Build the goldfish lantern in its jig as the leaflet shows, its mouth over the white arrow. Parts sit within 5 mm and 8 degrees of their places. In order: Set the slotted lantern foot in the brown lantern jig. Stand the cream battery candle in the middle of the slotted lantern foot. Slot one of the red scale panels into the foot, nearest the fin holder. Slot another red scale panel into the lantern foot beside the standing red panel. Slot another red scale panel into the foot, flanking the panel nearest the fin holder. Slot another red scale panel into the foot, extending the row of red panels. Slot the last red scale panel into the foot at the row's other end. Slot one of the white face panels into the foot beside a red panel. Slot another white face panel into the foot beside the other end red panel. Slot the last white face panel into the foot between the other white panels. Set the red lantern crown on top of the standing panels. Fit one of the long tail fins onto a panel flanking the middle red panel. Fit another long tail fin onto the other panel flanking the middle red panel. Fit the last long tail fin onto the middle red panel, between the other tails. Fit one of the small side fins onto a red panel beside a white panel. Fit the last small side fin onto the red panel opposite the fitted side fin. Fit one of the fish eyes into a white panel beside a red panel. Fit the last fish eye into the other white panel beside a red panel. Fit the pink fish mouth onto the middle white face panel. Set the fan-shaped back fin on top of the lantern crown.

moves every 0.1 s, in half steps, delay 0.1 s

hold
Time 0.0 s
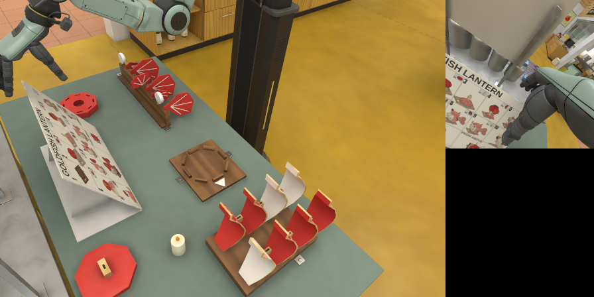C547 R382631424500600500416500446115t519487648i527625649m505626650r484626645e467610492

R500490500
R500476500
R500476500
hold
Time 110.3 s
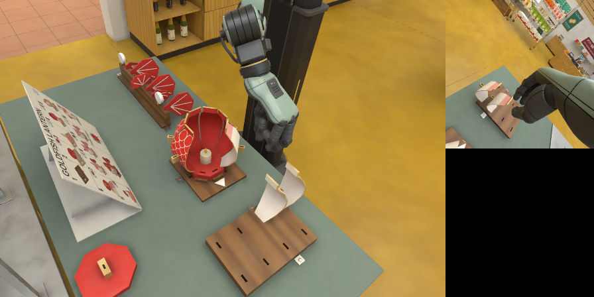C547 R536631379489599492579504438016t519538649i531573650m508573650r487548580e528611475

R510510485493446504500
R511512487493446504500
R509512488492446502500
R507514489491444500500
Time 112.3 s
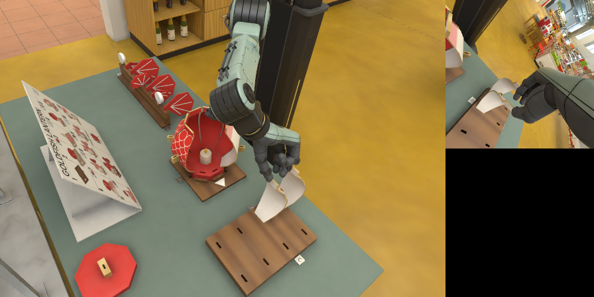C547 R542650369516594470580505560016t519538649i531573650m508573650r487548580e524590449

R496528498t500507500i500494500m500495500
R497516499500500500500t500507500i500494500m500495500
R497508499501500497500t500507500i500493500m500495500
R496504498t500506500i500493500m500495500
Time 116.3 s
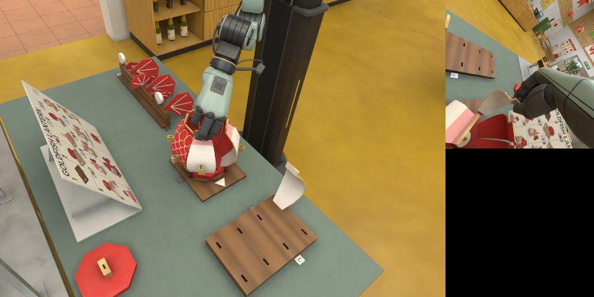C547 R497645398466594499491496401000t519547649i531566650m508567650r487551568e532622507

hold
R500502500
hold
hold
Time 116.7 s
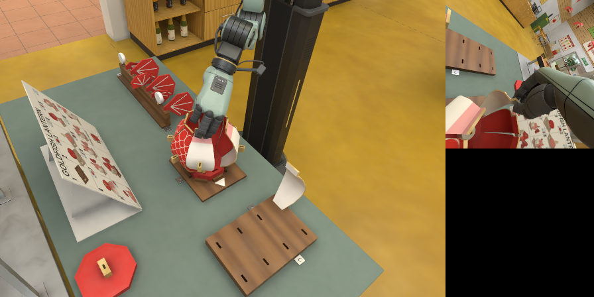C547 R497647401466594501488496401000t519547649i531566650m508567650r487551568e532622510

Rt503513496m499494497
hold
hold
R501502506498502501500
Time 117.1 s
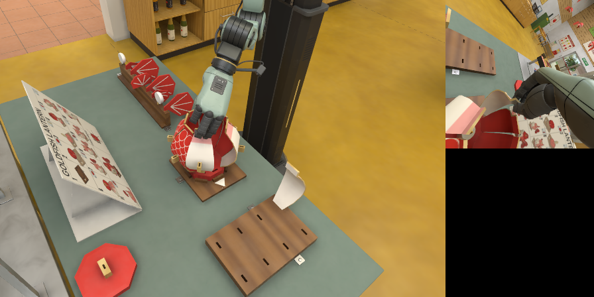C547 R497647401466594501488496401000t519547649i531566650m508567650r487551568e532622510

R502504515496506500500
R502504520495508498500
R503502517495506498500
R500504509
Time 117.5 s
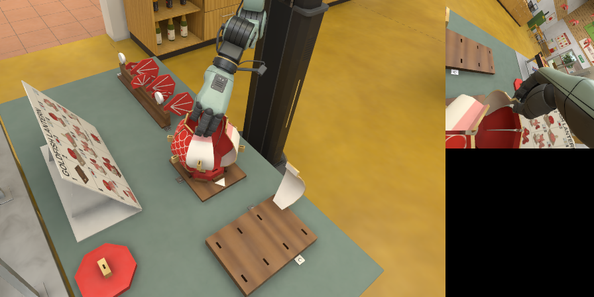C547 R497647404466594499483493402000t519547649i531566650m508567650r487551568e534623515

hold
R500504500
R500502500
hold
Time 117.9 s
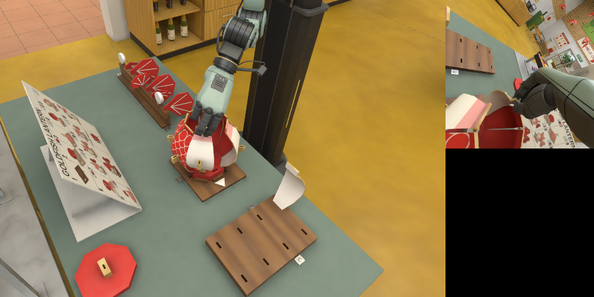C547 R497648405466594499483493402000t519547649i531566650m508567650r487551568e534623516

hold
R501502502
hold
R500502500
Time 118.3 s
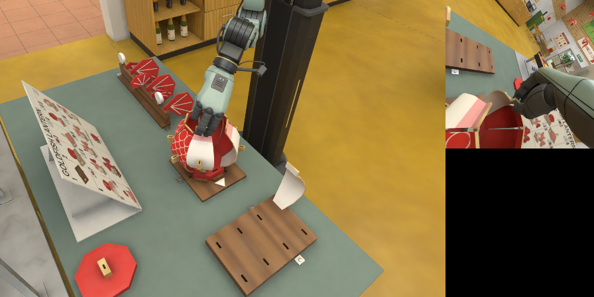C547 R497648405466594499483493402000t519547649i531566650m508567650r487551568e534623516

R500504500
R501506502
R501508502
R500506500
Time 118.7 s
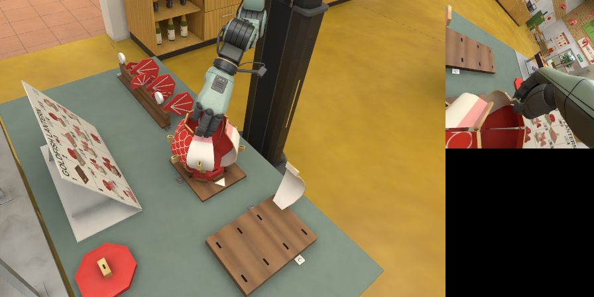C547 R497650405466594499483493402000t519547649i531566650m508567650r487551568e534623516

R500504500
hold
R500500500
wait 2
R500508500
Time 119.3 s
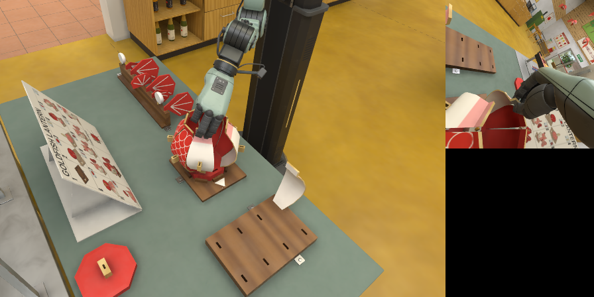C547 R497650405466594499483493402000t519547649i531566650m508567650r487551568e534623516

R499516498
R497518499502500499500
R497516499
R500510500
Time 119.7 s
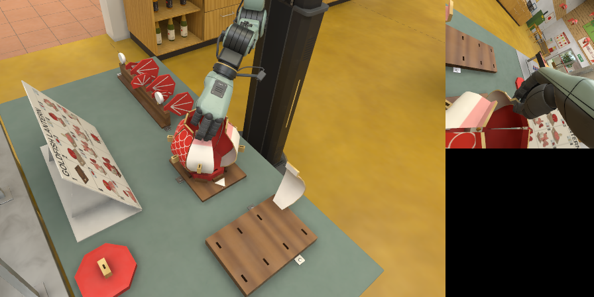C547 R497653405466594499483493402000t519547649i531566650m508567650r487551568e534623517

R500504500
R500502500
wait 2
Rt502506498i499497499m500497498
R500500500t501500500i500499500m500499500
Rt500499500i500501500m500501500
R500502500
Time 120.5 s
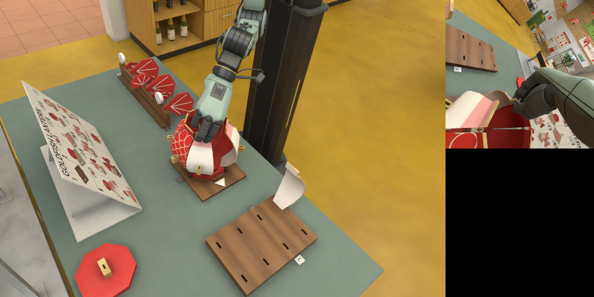C547 R497654405466594499483493402003t519545649i531566651m508568650r487551568e534623517

Rt500500499i500501500m500501500
Rt500499500i500502500m500502500
Rt500495500i500506500m500505500r500500501
Rt500493500i500509500m500506500r500498506
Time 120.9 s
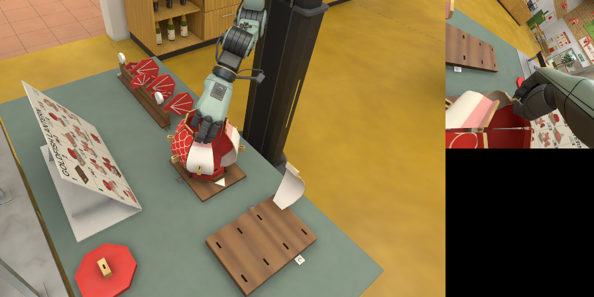C547 R497654405466594499483493402005t519544649i531568650m508570650r487551568e534623517

Rt500495500i500505500m500504500r500499506
Rt500498500i499501500m500501500r500499507
Rm500499500r500499506
R500496500r500499505
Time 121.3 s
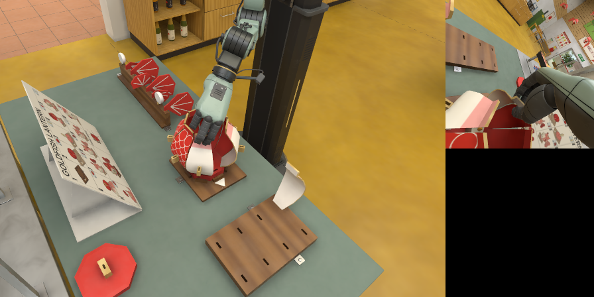C547 R497654405466594499483493402016t519539649i531574650m508574650r487549577e534623517

R501480502i500499500r500499503
R501462502500496500500
R511448496501482502500
R523442492499466503500
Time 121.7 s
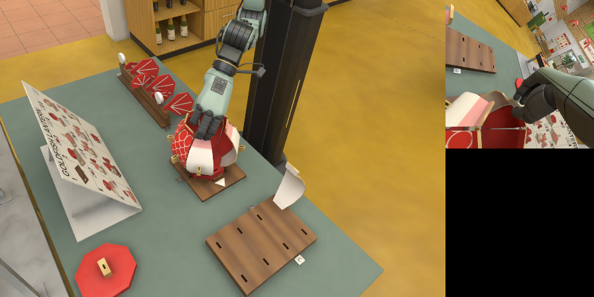C547 R498647404466594497489493401015t519539649i531573650m508573650r487548579e534623515

R532446487500456504500
R536452482500450504500
R539458480500448504500
R543464478501448506500
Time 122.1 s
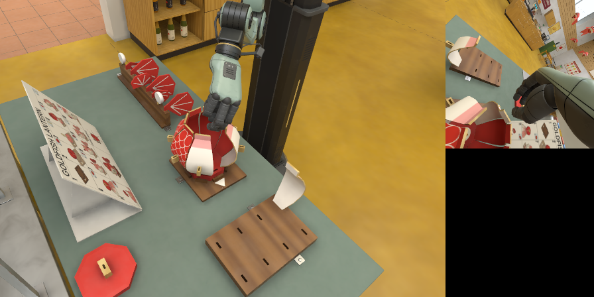C547 R505637401465593486521493402015t519539649i531573650m508573650r487548579e533623513

R547468473501448506500
R550470471500446504500
R554474469500446504500
R557476470500448504500
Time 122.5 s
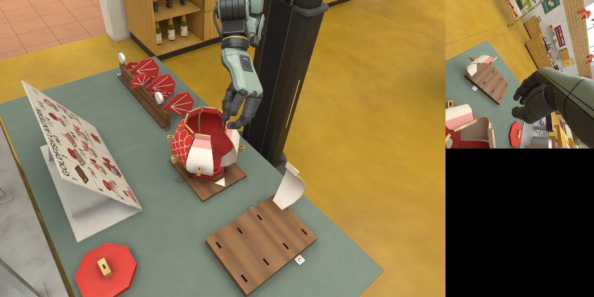C547 R516630395468591473558496419015t519539649i531573650m508573650r487548579e531622505

R559482471499448503500
R559486474499446503500
R557490479499446503500
R555496483498448504500
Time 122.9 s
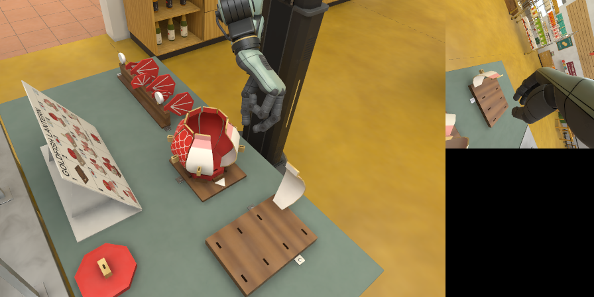C547 R531626388480589460588499452015t519539649i531573650m508573650r487548579e529618492

R552502487498448504500
R550508488498446501500
R545514490498446501500
R541520491499448503500
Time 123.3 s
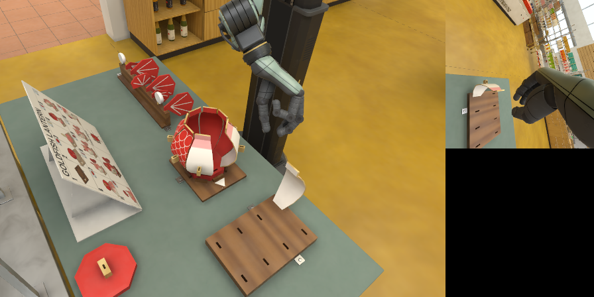C547 R542627385495588453600501491015t519539649i531573650m508573650r487548579e528615484

R539526492499448503500
R536532491498448501500
R534536490497448502500
R531540489497448502500
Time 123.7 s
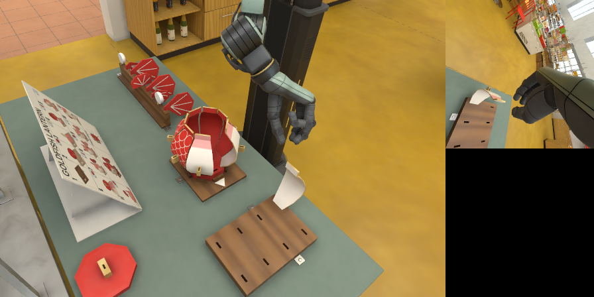C547 R551634383512587453595503531015t519539649i531573650m508573650r487548579e528611476

R528546489497450502500
R524548489497454502500
R512542493498472501500
R503532498500490500500
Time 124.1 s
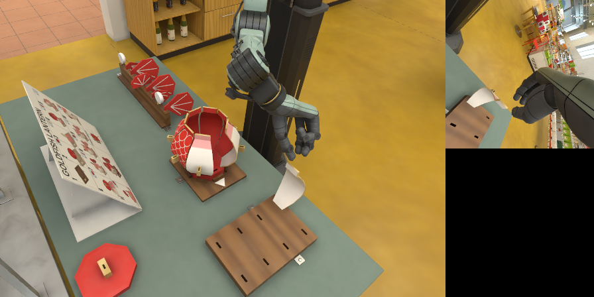C547 R557644381526586457581505559015t519539649i531573650m508573650r487548579e529607468

R501516502
R500504500
hold
hold
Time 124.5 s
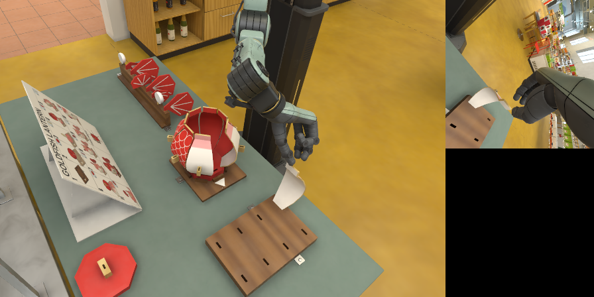C547 R557646381527586457580505560015t519539649i531573650m508573650r487548579e529607468

R500500500
hold
R500502500
R498516501
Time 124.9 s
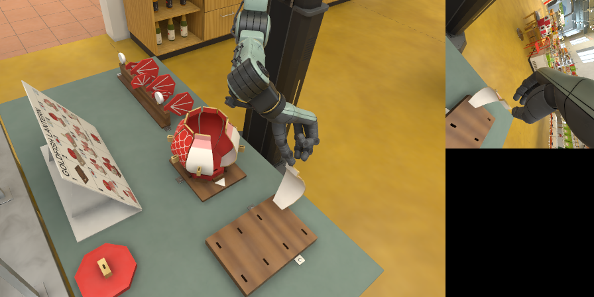C547 R557647381526586457580505560015t519539649i531573650m508573650r487548579e529607468

R497530499
R496538498
R496536498t500503500i500497500m500498500
R497526499t500506500i500494500m500495500
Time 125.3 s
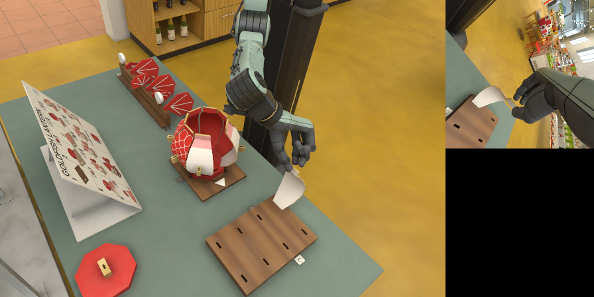C547 R556653380526586457580505560015t519539649i531573650m508573650r487548579e529607468

R498516501502498499500t500506500i500494500m500495500
R497508499t500506500i500493500m500495500
R496504498502500499500t500506500i500494500m500495500
R495502496502502496500t500501499i500498499m500495500
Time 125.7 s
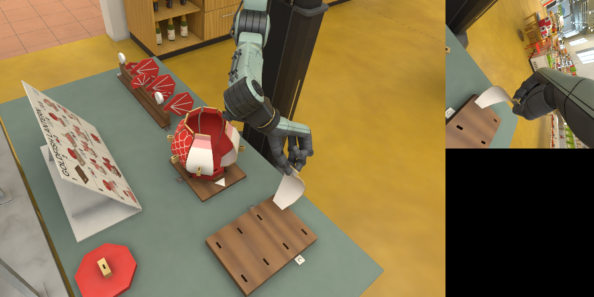C547 R556657380527587458580504560002t519545650i531566651m508567650r487548579e528606467

R494504497t501504498i499496498m500499499
R494504497502500499500t501510497i499495498m500498498r500500499
Rt502514496i499493498m500497498r500500496
R500502500t502515496i499492498m499496498
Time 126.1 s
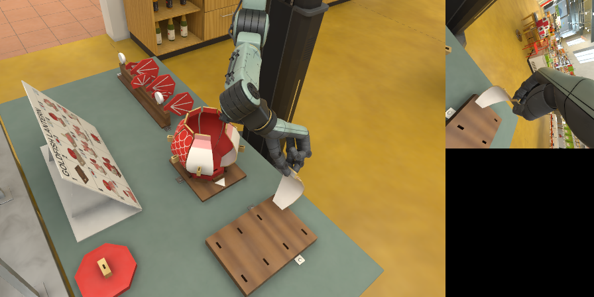C547 R555657379529587459580502560001t519545649i531565651m509566650r487548578e528605465

Ri498491497r500500496
R500500500r500500497
R500490500m500495498r500500497
R500478500r500501497
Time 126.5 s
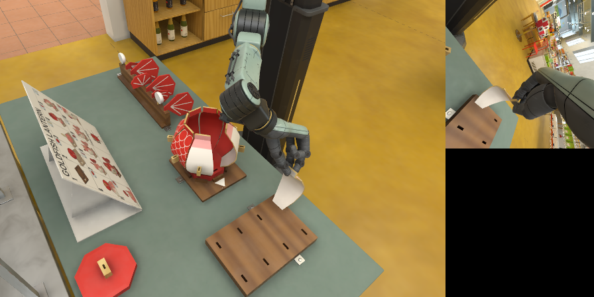C547 R555656379529587460580501560000t519546649i531565651m508566650r487548574e528605466

R500470500
R498466501499502498500r500501497
R490458503499516498500
R481452506499532498500r500501497
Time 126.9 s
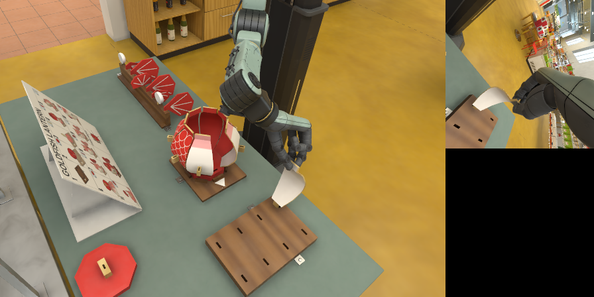C547 R555650379528587459581501558000t519546649i531564651m508566650r487550570e528605466

R475456512500544496500
R468462516500550496500
R460468518499550498500i498493497r500501499
R455474521499550498500
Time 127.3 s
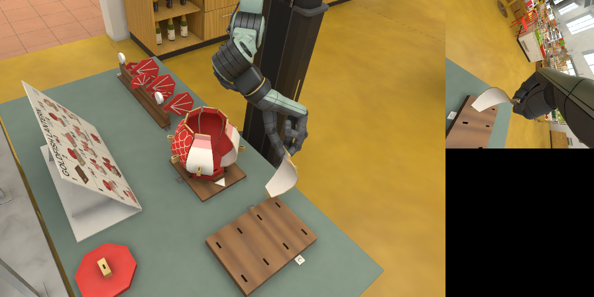C547 R546639382512586450597500523000t519546649i531564651m508566650r487551567e527613480

R447482523501552497500
R438490528502552499500
R427502534502550499500
R425510538499550498500
